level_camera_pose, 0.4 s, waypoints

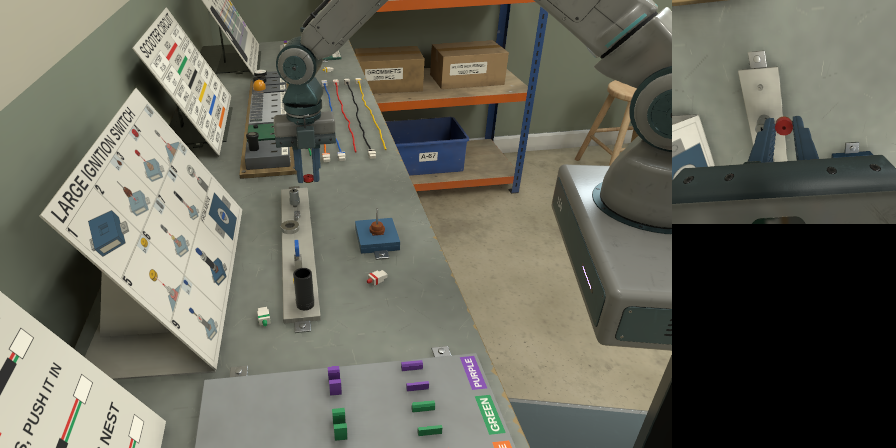R -74 496 947, 0 100 1, 100 0 10, 20. Base. Camera 567, -2 54 84, 100 4 0
R481624487500600501600500510020 B500500500

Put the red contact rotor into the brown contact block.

R500620468500600500600500510000
